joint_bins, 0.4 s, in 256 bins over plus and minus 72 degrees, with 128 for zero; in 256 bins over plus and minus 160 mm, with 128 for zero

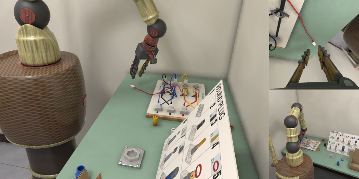R joints -8 11 52 89 33 48 -133, 433 174 94, -31 36 -88, -89 -45 12, 32. Torso joints 254. Camera 468 -887 531, -4 89 -45, 100 4 0

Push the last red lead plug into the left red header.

125 131 131 124 127 127 113 61 128
